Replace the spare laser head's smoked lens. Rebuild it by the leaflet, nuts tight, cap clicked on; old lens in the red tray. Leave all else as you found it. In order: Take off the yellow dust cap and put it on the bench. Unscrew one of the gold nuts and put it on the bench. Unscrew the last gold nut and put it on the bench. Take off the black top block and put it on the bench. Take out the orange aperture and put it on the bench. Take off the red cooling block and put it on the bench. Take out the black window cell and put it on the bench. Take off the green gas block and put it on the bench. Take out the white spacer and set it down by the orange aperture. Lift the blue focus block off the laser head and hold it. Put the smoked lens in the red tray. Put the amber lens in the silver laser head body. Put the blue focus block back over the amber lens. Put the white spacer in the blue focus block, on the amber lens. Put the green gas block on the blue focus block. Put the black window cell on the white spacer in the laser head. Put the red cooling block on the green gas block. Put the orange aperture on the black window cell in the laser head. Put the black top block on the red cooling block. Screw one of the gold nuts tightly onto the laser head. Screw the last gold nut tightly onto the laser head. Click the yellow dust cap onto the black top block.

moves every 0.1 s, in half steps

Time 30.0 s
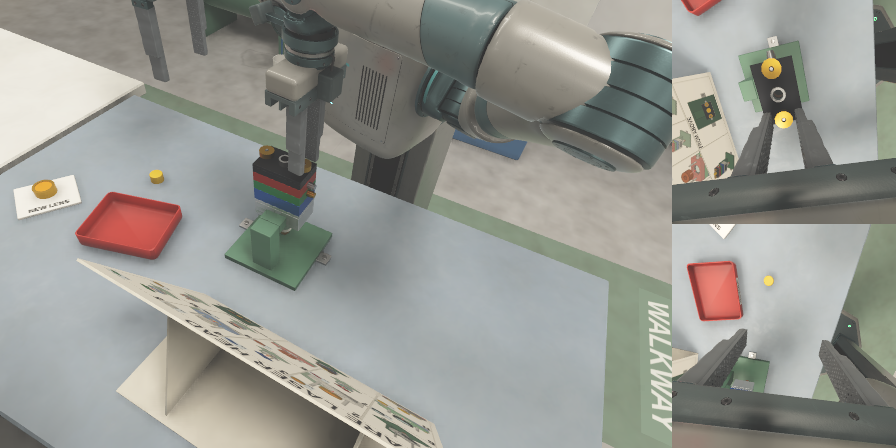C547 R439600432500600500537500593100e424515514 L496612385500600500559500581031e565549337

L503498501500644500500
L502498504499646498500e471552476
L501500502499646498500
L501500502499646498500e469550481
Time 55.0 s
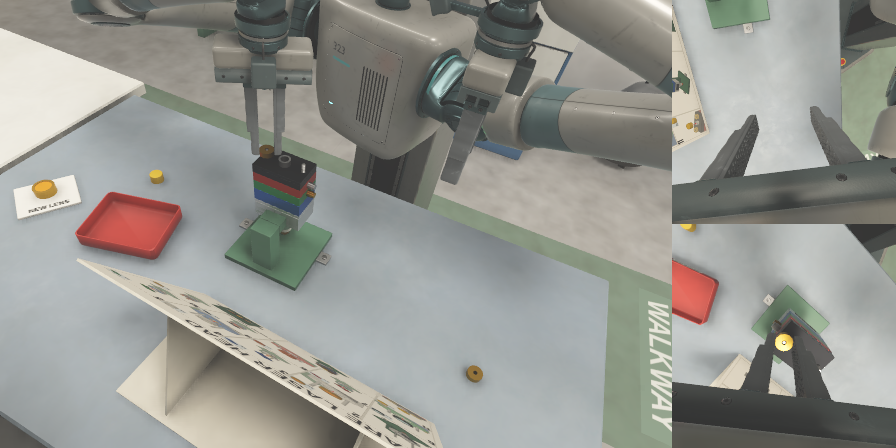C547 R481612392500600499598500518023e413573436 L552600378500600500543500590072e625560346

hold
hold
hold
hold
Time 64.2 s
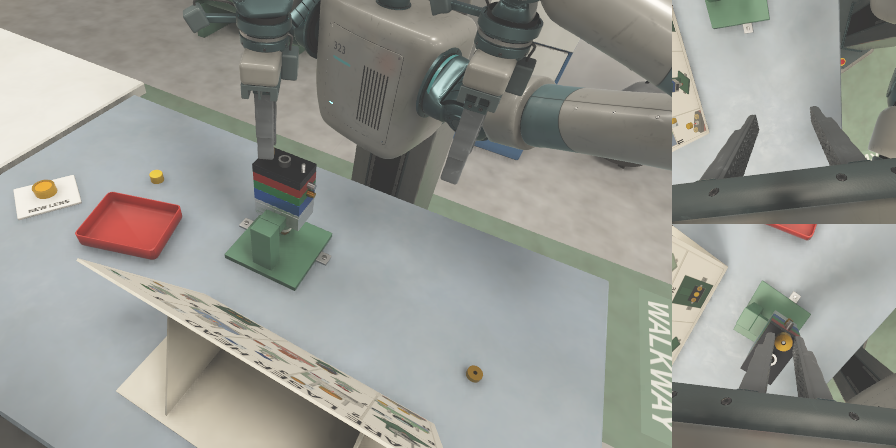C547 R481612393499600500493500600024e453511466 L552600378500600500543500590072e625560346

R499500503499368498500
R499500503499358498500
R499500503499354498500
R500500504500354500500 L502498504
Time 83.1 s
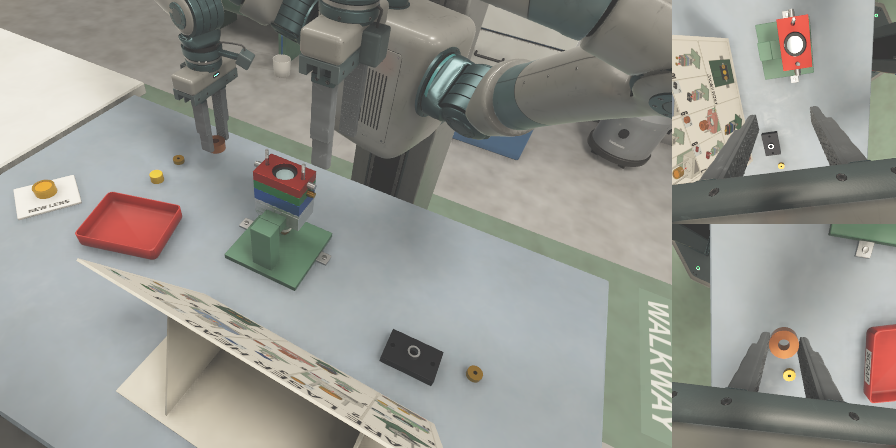C547 R447648438501600500457500410039e390555496 L504592373501600499543500590072e585538345

R487598519 L405502598e387452533
R497578508 L413518592e395466530
R502554504 L428542578e408482521
R503528501 L454580553e431506499
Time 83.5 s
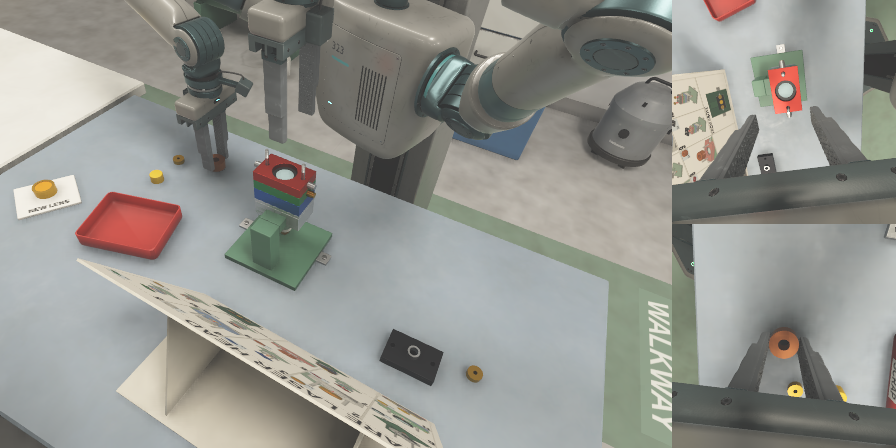C547 R446661440500600500457500410039e387564493 L490596387501600500543500590072e568531350

L477608526e455528479
L494626507e469542468
L502626499e475546465
L504600500
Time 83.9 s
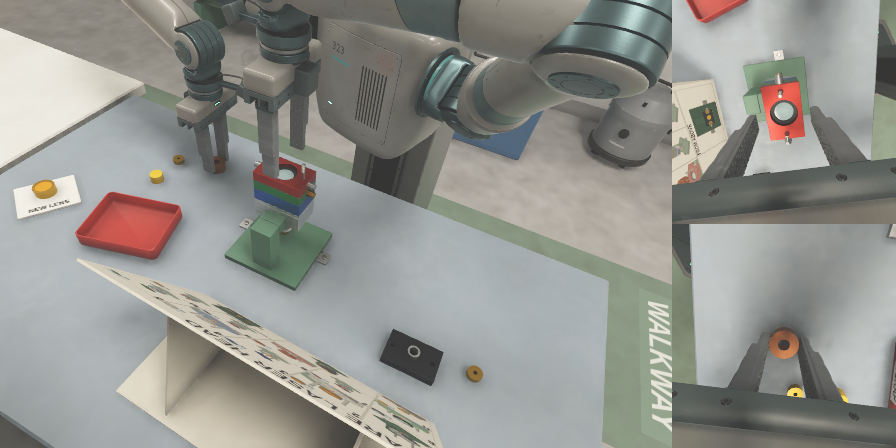C547 R446662440500600500457500410039e387565493 L488616389501600500543500590072e560536347

L503570501
L501536502
hold
hold
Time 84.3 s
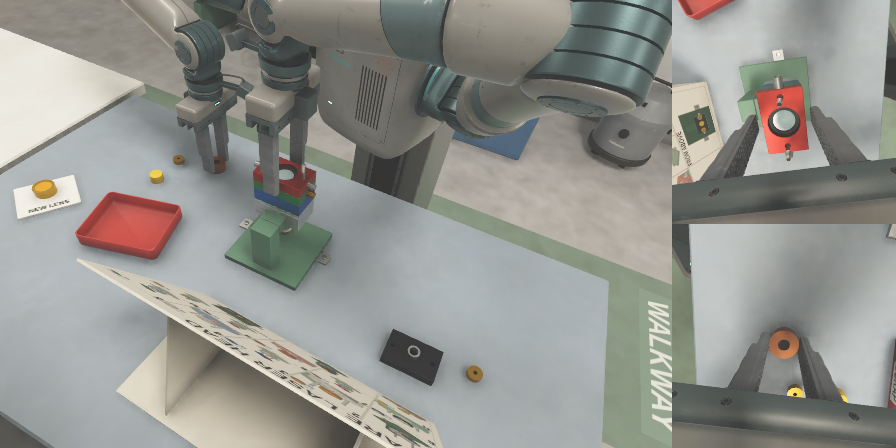C547 R446662440500600500457500410039e387565493 L488623389500600500543500590072e558539345

hold
hold
R503500501500500500517 L503498501500500500460
L503498501500500500460
L503498501500500500460
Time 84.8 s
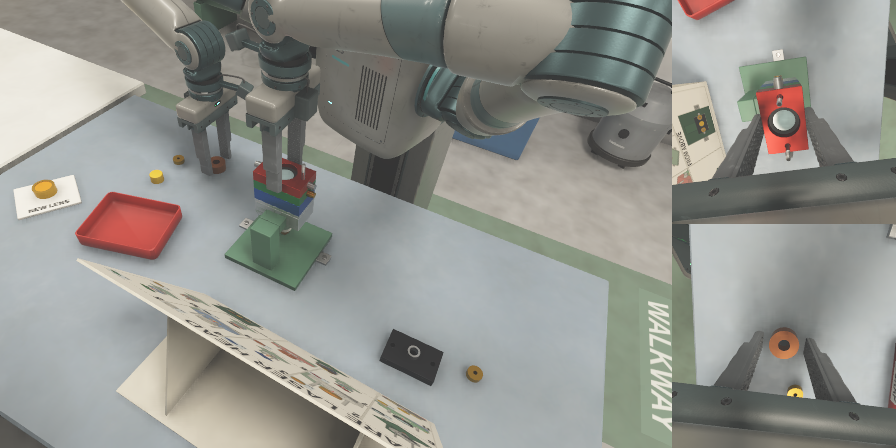C547 R446662440500600500457500410056e387565492 L488623389500600500543500590055e559539345

L503498501500500500490
L503488501500500500490
L503470501500500500490
R501486502 L501440502
R501466502 L501406502e521468521
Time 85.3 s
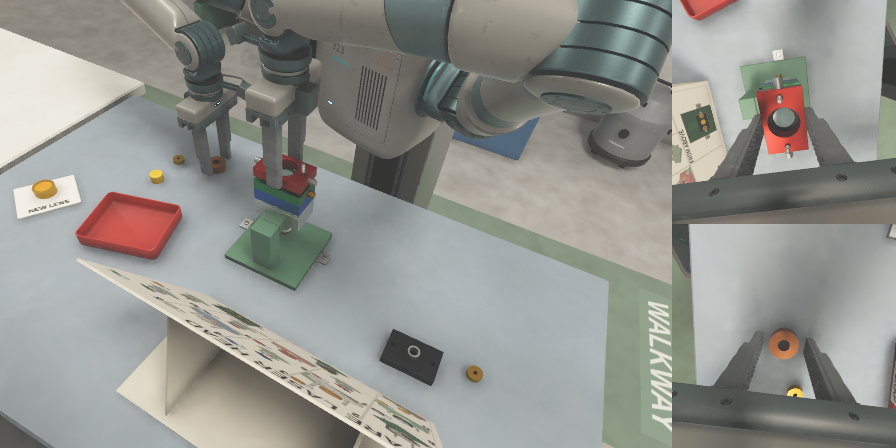C547 R446662440501600500457500410056e387565493 L488619389500600500543500590055e560538345

R504434498 L502378504e524460528
R508400494e525438524 L504366503e523456534
R516376483e533424518 L509368500e523462531
R527366472e540420505 L521378492e530470526
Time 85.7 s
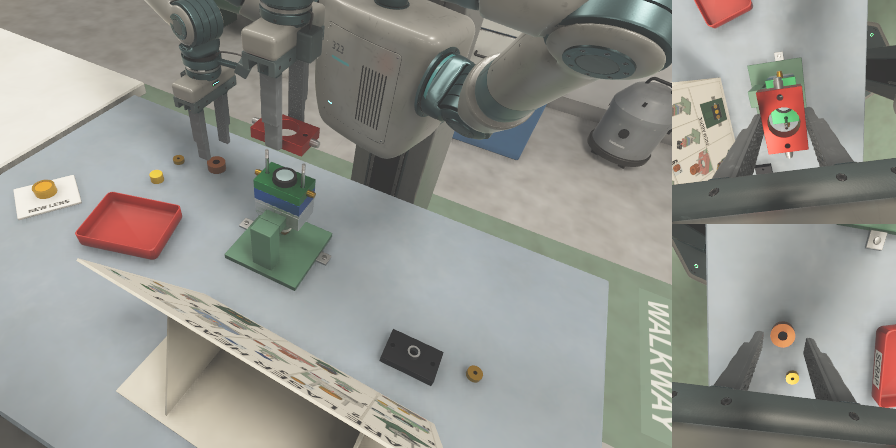C547 R447648439500600500457500410056e390556497 L488599389500600500543500590055e564531350

R535366461e544426490 L542418480e545488507
R539368457e546430480 L566482467e567516482
R542368454e548432475 L585540455e581542462
R542368454e551436472 L594572451e591558453
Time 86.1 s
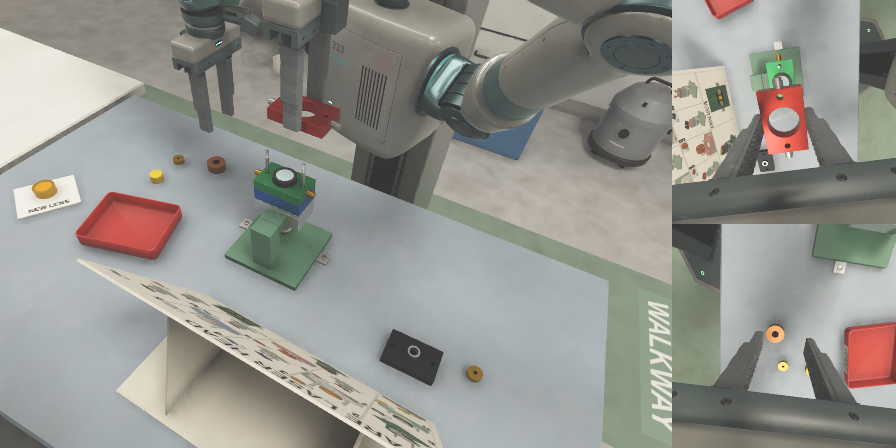C547 R452626432500600500457500410056e397543495 L497592385500600500543500590055e574532349

R545370450e554438468 L597580452e596566455
R547372449e555442463 L596580455e596570459
R552382442e562444449 L596580455e597576463
R562394429 L596580455e599580466
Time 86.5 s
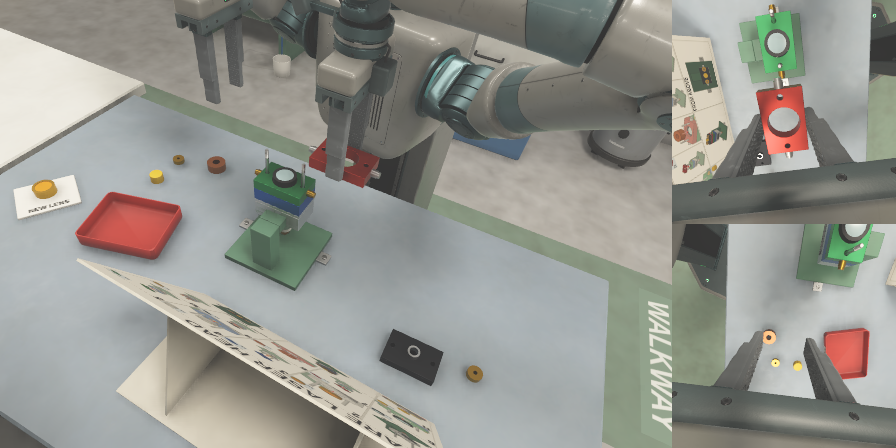C547 R460605423500600500457500410056e407533490 L513606376500600500543500590055e590543342

R571416416 L596582455e600586473
R580440402 L595582453e601590479
R588464396 L595582453e604594486
R590482391 L595580453e606600494
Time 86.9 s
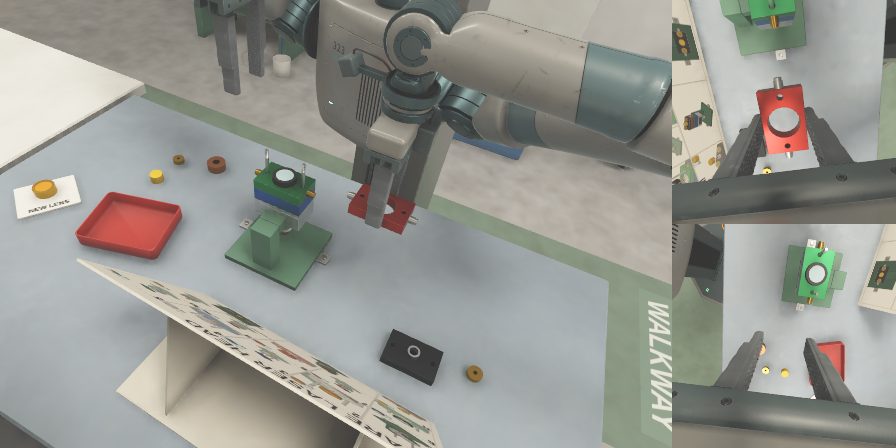C547 R472593408500600501457501410056e420526475 L528620368500600500543500590055e608558338

R590502396 L596580455e607604502
R583522403 L594580456e609610511
R562556426 L594580456e605612521
R535594457 L594580456e606616532
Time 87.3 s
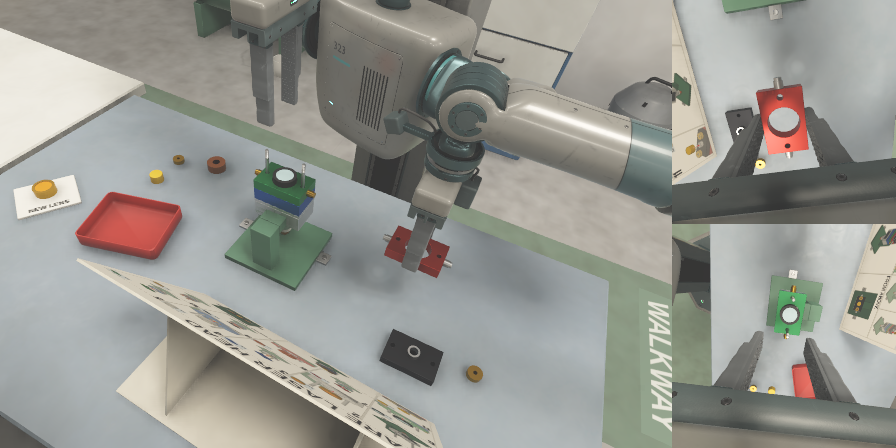C547 R486595391500600501457501410056e433526457 L544634360500600501543500590055e626576340

R513622485 L587586459e598614538
R502632499 L574594465e585608539
R500618504 L555602476e564586536
R500590504 L533602486e543560526
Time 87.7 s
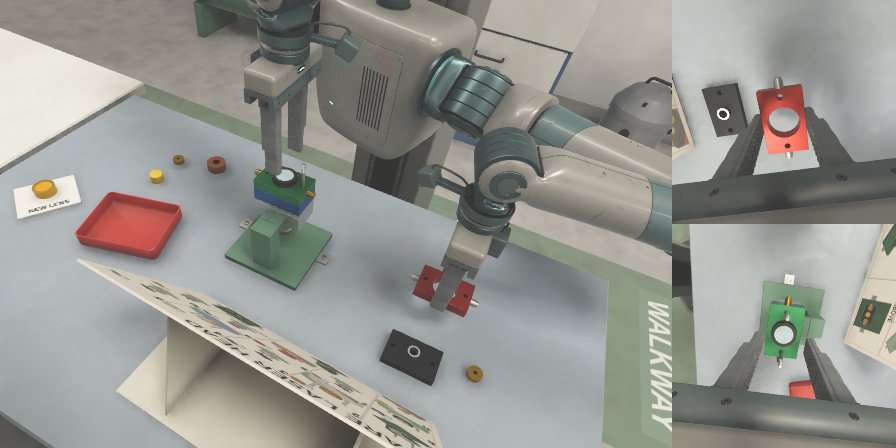C547 R488616389500600501457501410056e431533450 L557650353500600501543499590055e641594346

R502554504 L515588495
R499526503 L503566501
R499508503 L500540504
hold
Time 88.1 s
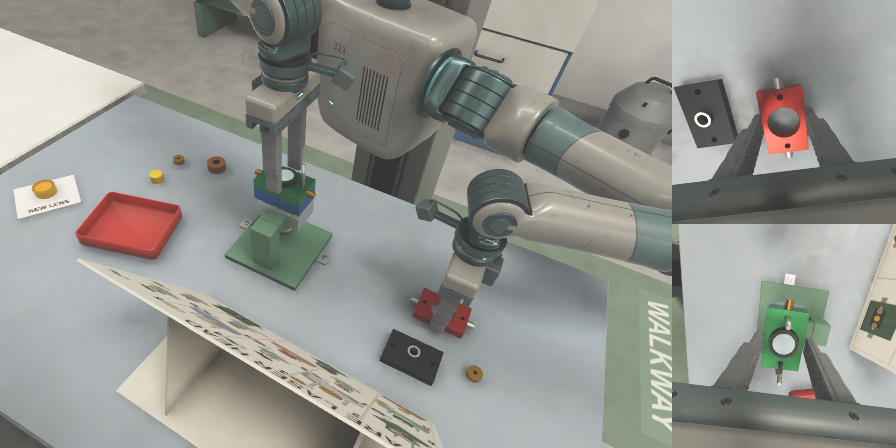C547 R488623389500600500457500410056e430535448 L559663352501600500543499590055e643599348

L499504503
hold
hold
R499498503500500500460 L499500503500500500517
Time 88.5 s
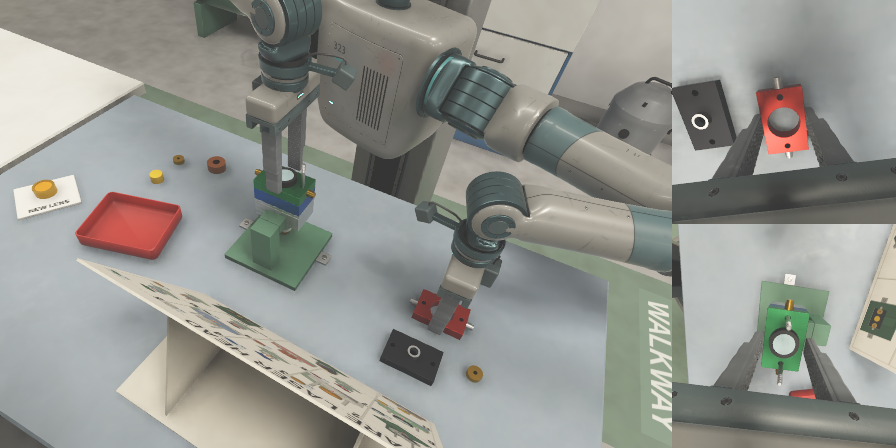C547 R488623389500600500457500410056e430535448 L559663352500600500543500590055e644599348

R499498503500500500460
R499498503500500500460
R499498503500500500490
R500496504500500500490 L501494502
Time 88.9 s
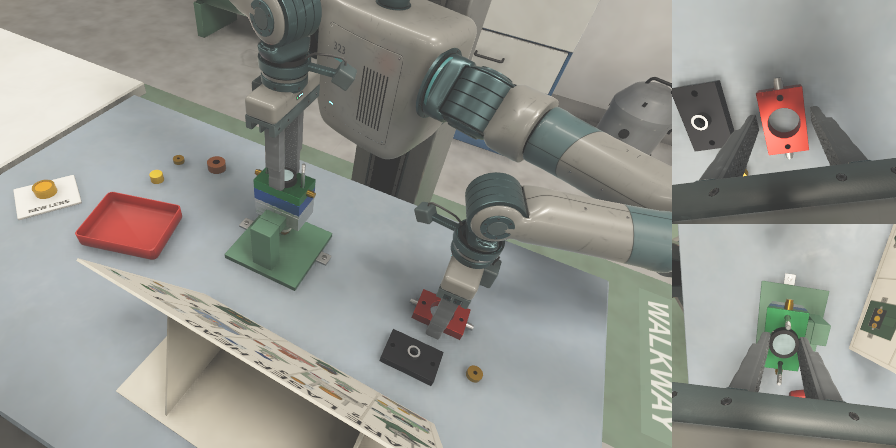C547 R488623389500600500457501410039e430535448 L559664352500600500543500590072e643599348

R502480504498500501490 L501476502
R501456502 L499452503
R501420502 L495416504
R499392503 L492384506
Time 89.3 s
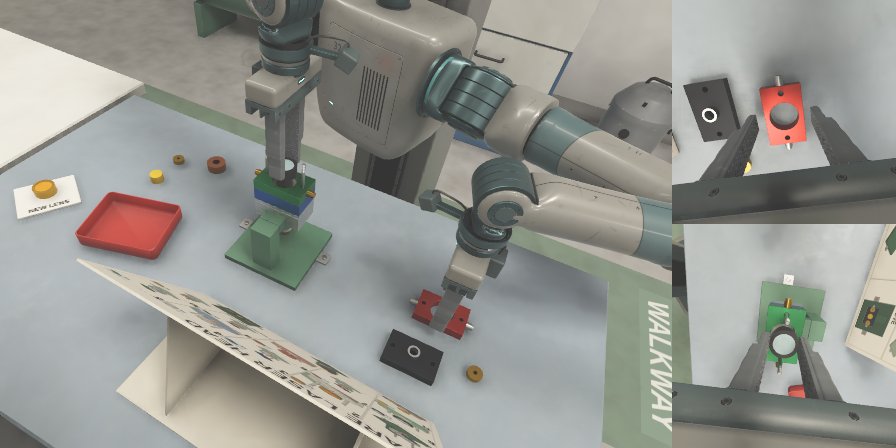C547 R488615389500600500457500410039e431533450 L559655352500600500543500590072e643598348

R500374504e520462528 L485366509
R496372506e522462527 L476358516
R481402516e506472531 L469358519e455414479
R463446529e481488535 L466358523e450406484
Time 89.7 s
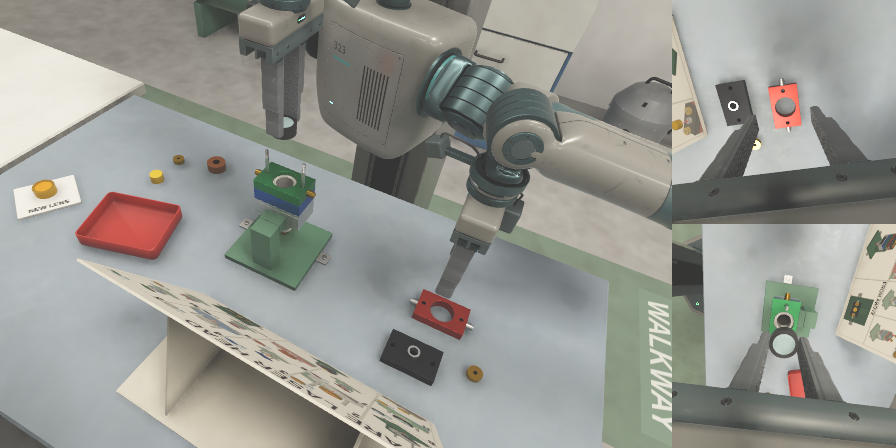C547 R487596390500600500457500410039e433527456 L555632354500600500543500590072e637587345

R440506542e453508540 L462360522e448402487
R425550551e434524542 L456362525e443400492
R418578556e422536541 L446366530e434396496
R416588557e420542542 L436374537e426392497
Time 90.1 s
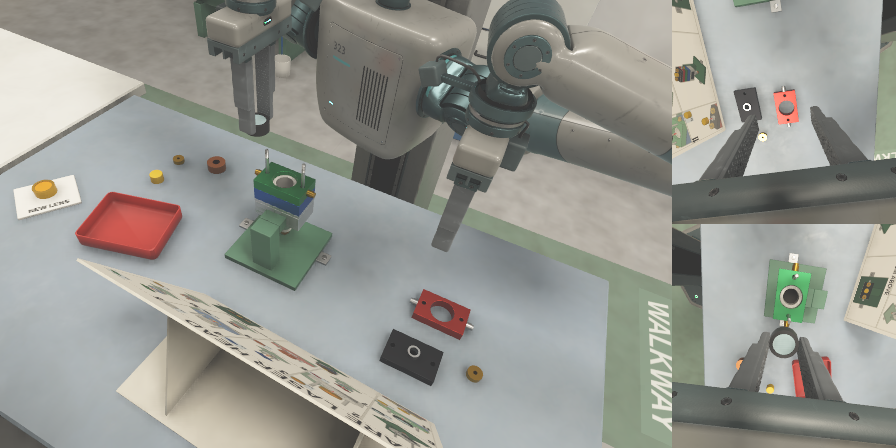C547 R475604397500600500457500410039e423529463 L548610358500600500543500590072e628571343

R417590559e421544544 L420390547e414390501
R416590557e425546547 L408406552e402392504
R416590557e427550548 L393428559e392396507
R416588557e431554550 L384448564e383406509
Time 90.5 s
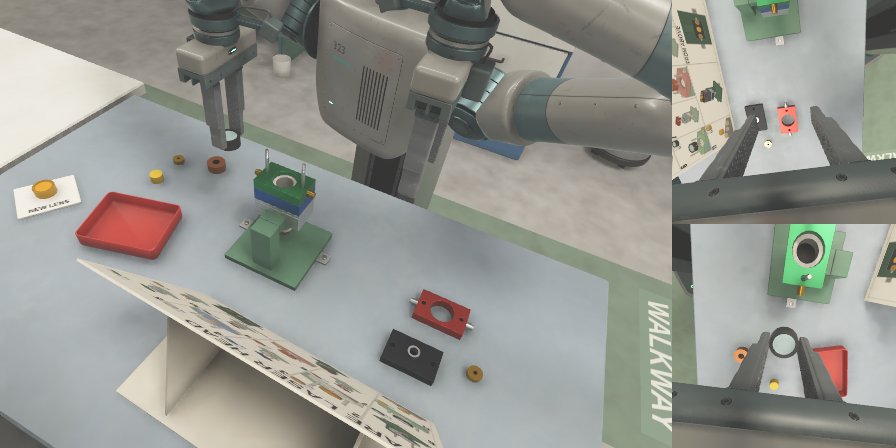C547 R461620406500600500457500410039e410537472 L532595366501600500543500590072e613552344

R417590559e432556552 L377468567e377416512
R416588557e435558555 L373484569e374426513
R418590556e438560556 L373492569e371434517
R420590555e442562554 L373498569e368442520
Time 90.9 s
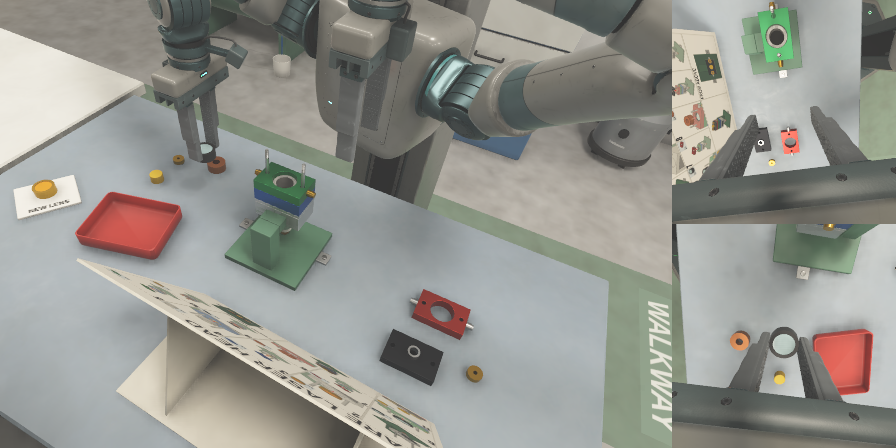C547 R447635415500600500457500410039e399546481 L512592377501600500543500590072e592538346

R428598549e448566544 L373500569e366450526
R442604541e455568530 L377506567e370460528
R464606526e466564507 L397534558
R483600515e476558487 L425568542
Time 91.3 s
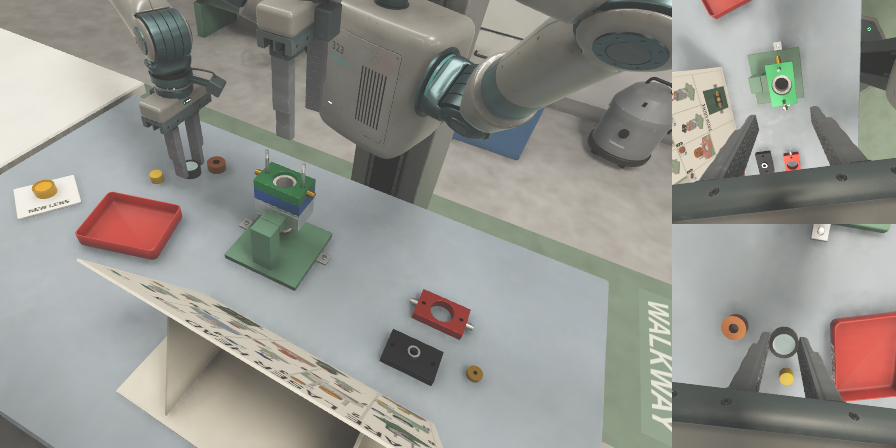C547 R437652422500600500457500410039e391557487 L492595387501600500543500590072e570530351

R498580505 L457604522
R503556501 L484626508
R504528500 L498636501e470548464
R503512501 L503630501e473546466
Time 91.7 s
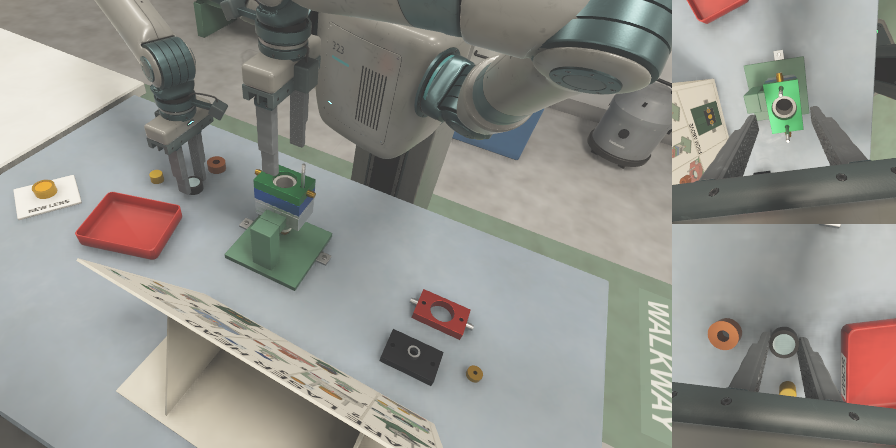C547 R437662422500600500457500410039e389563485 L488615389501600500543500590072e561535348

L504604503
L504572503
L503540501
hold
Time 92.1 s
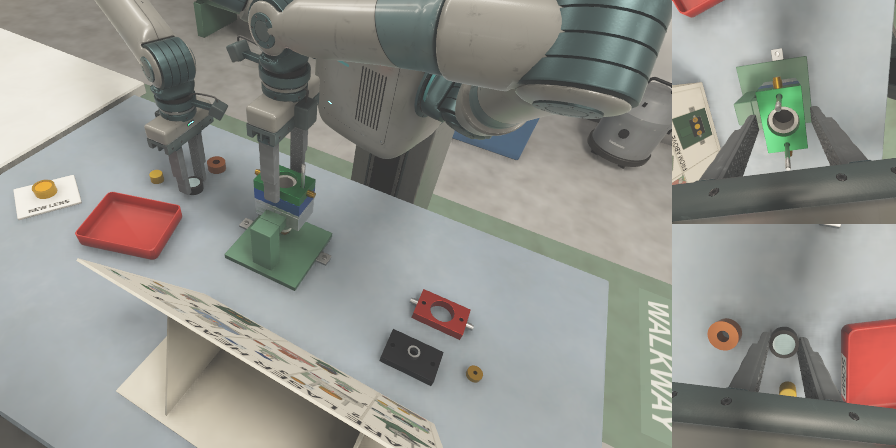C547 R437662422500600500457500410039e389563485 L488627389501600500543500590072e557540344

hold
hold
L501498502
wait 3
L501498502
hold
hold
R501500502500500500517 L501498502500500500460
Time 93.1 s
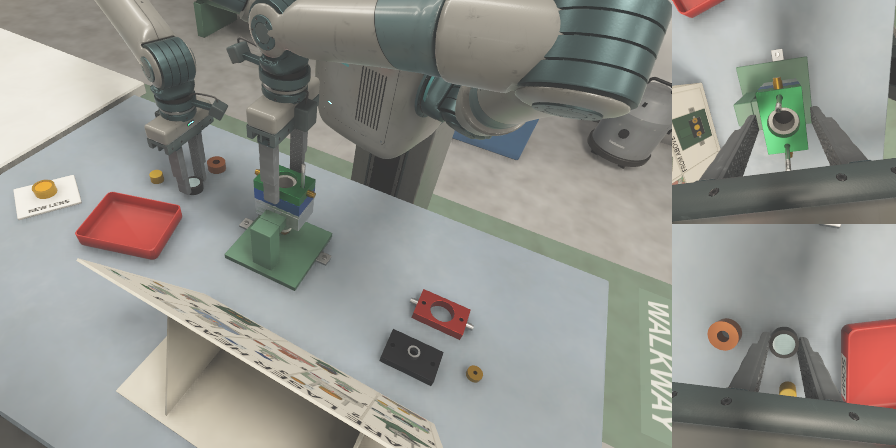C547 R437662422500600500457500410039e389563485 L488627389500600500543500590072e557540344

L501498502500500500460
L501498502500500500460
L501498502500500500490
R503488501 L501488502499500503490
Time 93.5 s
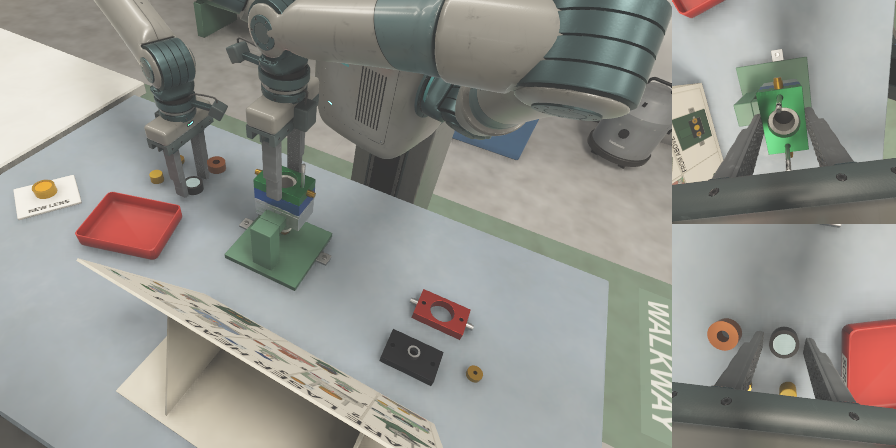C547 R437662422500600500457500410056e389563485 L488627389501600500543499590055e557540344

R502470499 L503468501498500501490
R504440498 L503434501
R507408497e517450518 L503398501500500500500e525466521
R516384492 L502372504e529458528
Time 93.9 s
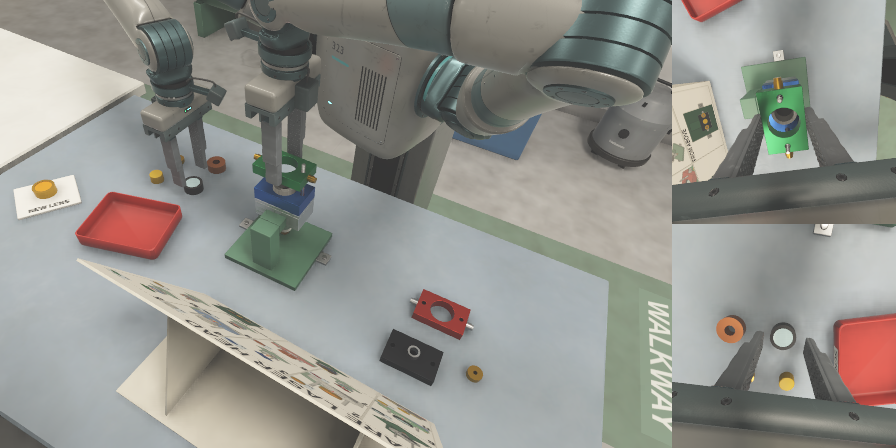C547 R438652421500600500457500410056e390559487 L488616389500600500543500590055e560537346

R527374487 L504358503e527456534
R537372480 L510366493e531464528
R542374476 L526382475e543478515
R544374472 L546416447e562498495
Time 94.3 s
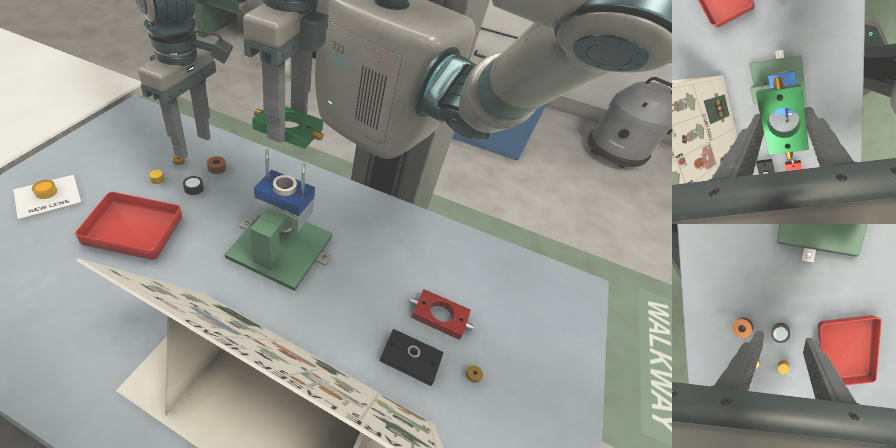C547 R443631418500600499457500410056e396548488 L490595387500600500543500590055e566531351

R549376472 L569452421e582524477
R549376472 L584490405e595544462
R551376472 L588522401e597560457
R554380468 L581552409e588568456
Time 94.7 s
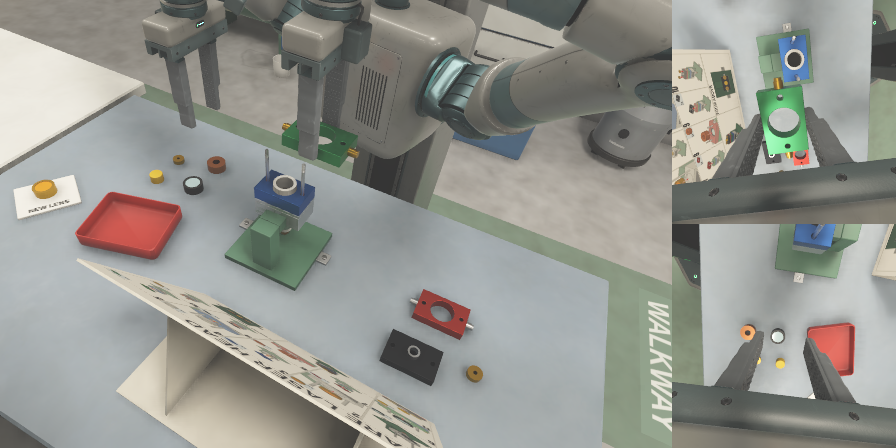C547 R451610413500600500457500410056e404537485 L503594372499600501543500590055e581536346

R560388463 L569582426e573574457
R573404454 L552606442e558576459
R587424446 L540620454e544574462
R602446439 L535628461e536574463
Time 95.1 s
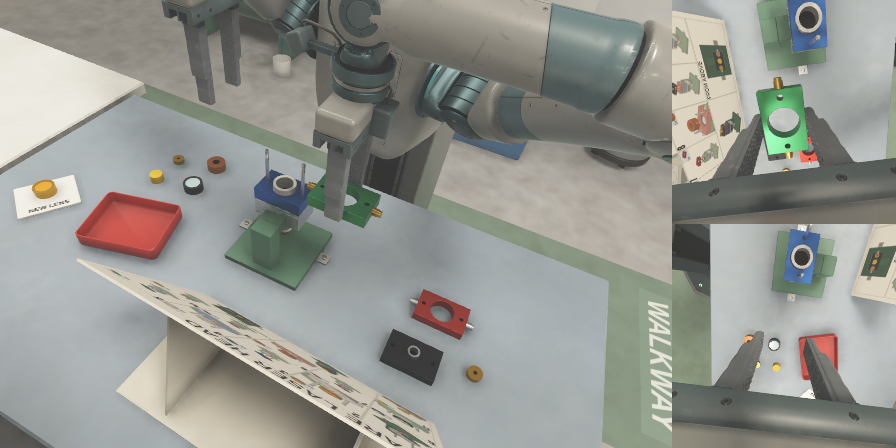C547 R463595405500600500457500410056e415529478 L512611361500600500543500590055e592549339

R608468434 L532630465e533574467
R612486432 L531632468e532576469
R613498429 L531630468e531578472
R596524441 L528630471e527576474
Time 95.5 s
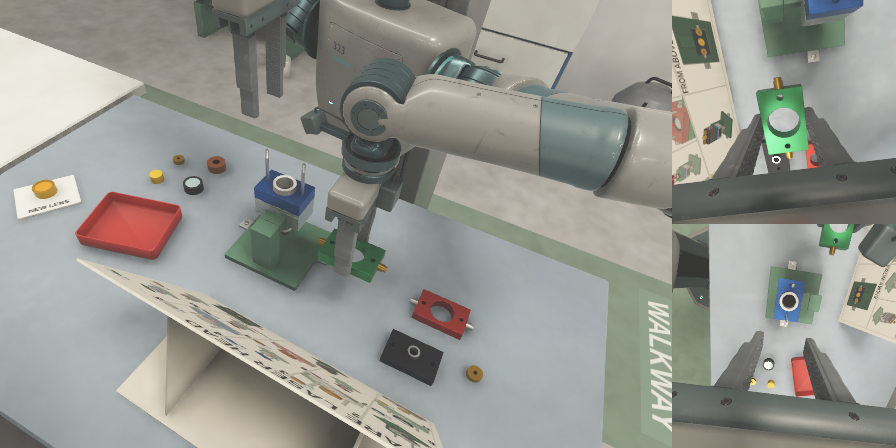C547 R482592393500600500457500410056e430524463 L517634355500600500543500590055e598561334

R565562460 L526632475e522574476
R534600482 L518630483e514570478
R512624497 L509622491e501562479
R501628502 L504600498e494550483
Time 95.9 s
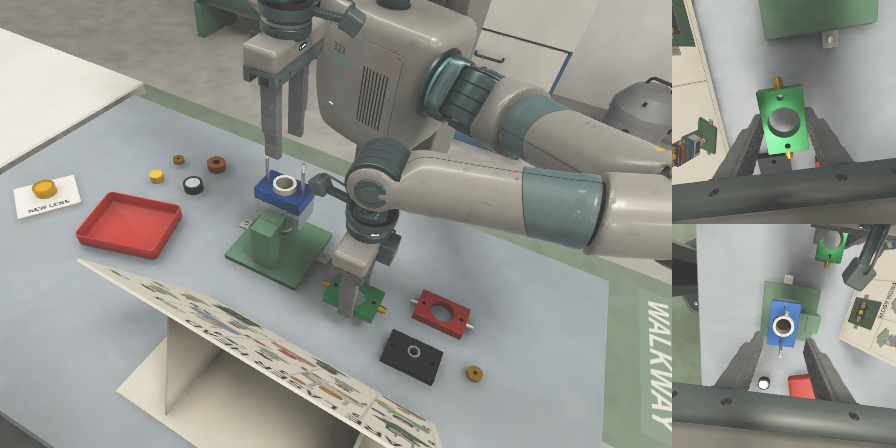C547 R488608389500600500457500410056e434527454 L520656352500600500543500590055e600573330

R500626504 L501572502e494534487
R502606504 L502544504
R503580505
R502548504
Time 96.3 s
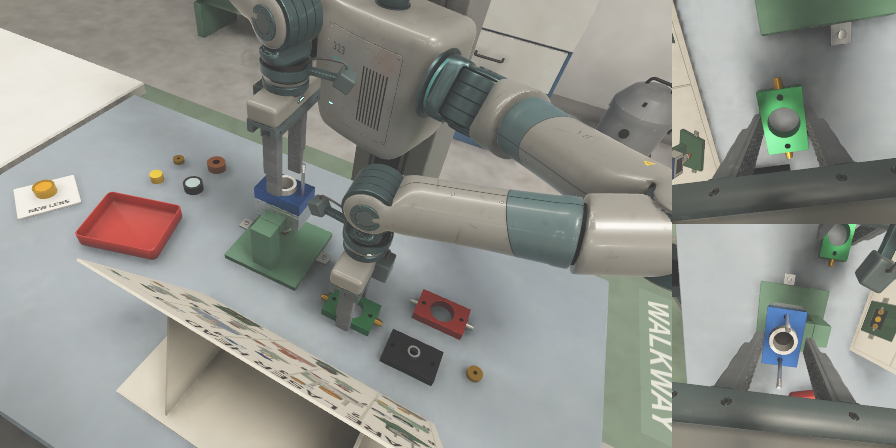C547 R488626389500600500457500410056e432533448 L520663352500600500543500590055e599577329

hold
hold
R499500503
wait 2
R499498503500500500460 L501500502500500500517
